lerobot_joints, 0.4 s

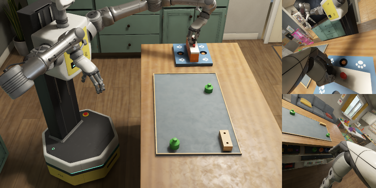R joints 94 82 -52 144 -90 99 -85, 379 -218 196, 0 0 -100, 98 -21 0, 104, tips 9 -10 133, 25 112 135, 7 113 135, -11 113 131. L joints 90 67 -90 42 142 -108 -112, 632 523 121, 0 -1 -100, 34 94 -1, 26, tips 15 -29 134, 26 -71 135, 7 -71 135, -11 -47 60. Torso joints 557. Base. Camera 1110 -1109 1052, -36 68 -63, 89 45 -2
{"right_j1.pos": 93.9, "right_j2.pos": 82.0, "right_j3.pos": -52.2, "right_j4.pos": 144.1, "right_j5.pos": -89.8, "right_j6.pos": 98.9, "right_j7.pos": -85.2, "right_grip.pos": 100, "right_thumb_x.pos": 8.8, "right_thumb_y.pos": -10.0, "right_thumb_z.pos": 133.1, "right_index_x.pos": 24.9, "right_index_y.pos": 112.3, "right_index_z.pos": 134.9, "right_middle_x.pos": 6.5, "right_middle_y.pos": 112.7, "right_middle_z.pos": 135.3, "right_ring_x.pos": -11.4, "right_ring_y.pos": 113.1, "right_ring_z.pos": 131.3, "left_j1.pos": 89.6, "left_j2.pos": 66.9, "left_j3.pos": -90.1, "left_j4.pos": 41.9, "left_j5.pos": 141.5, "left_j6.pos": -107.7, "left_j7.pos": -111.6, "left_grip.pos": 25, "left_thumb_x.pos": 15.0, "left_thumb_y.pos": -28.8, "left_thumb_z.pos": 134.0, "left_index_x.pos": 25.8, "left_index_y.pos": -70.7, "left_index_z.pos": 135.2, "left_middle_x.pos": 7.0, "left_middle_y.pos": -71.4, "left_middle_z.pos": 135.1, "left_ring_x.pos": -11.4, "left_ring_y.pos": -46.8, "left_ring_z.pos": 60.2, "t1.pos": 557.5, "forward.pos": 0.0, "left.pos": 0.0, "turn_left.pos": 0.0}

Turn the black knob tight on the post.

{"right_j1.pos": 93.9, "right_j2.pos": 82.0, "right_j3.pos": -52.2, "right_j4.pos": 144.1, "right_j5.pos": -89.8, "right_j6.pos": 98.8, "right_j7.pos": -85.1, "right_grip.pos": 100, "right_thumb_x.pos": 8.8, "right_thumb_y.pos": -9.9, "right_thumb_z.pos": 133.1, "right_index_x.pos": 24.9, "right_index_y.pos": 112.2, "right_index_z.pos": 134.9, "right_middle_x.pos": 6.5, "right_middle_y.pos": 112.7, "right_middle_z.pos": 135.4, "right_ring_x.pos": -11.4, "right_ring_y.pos": 113.0, "right_ring_z.pos": 131.4, "left_j1.pos": 90.4, "left_j2.pos": 66.8, "left_j3.pos": -90.3, "left_j4.pos": 42.4, "left_j5.pos": 140.9, "left_j6.pos": -107.9, "left_j7.pos": -110.6, "left_grip.pos": 27, "left_thumb_x.pos": 15.0, "left_thumb_y.pos": -27.9, "left_thumb_z.pos": 134.0, "left_index_x.pos": 26.1, "left_index_y.pos": -72.7, "left_index_z.pos": 135.3, "left_middle_x.pos": 6.9, "left_middle_y.pos": -72.4, "left_middle_z.pos": 135.1, "left_ring_x.pos": -11.4, "left_ring_y.pos": -46.3, "left_ring_z.pos": 60.1, "t1.pos": 557.6, "forward.pos": 0.0, "left.pos": 0.0, "turn_left.pos": 0.0}
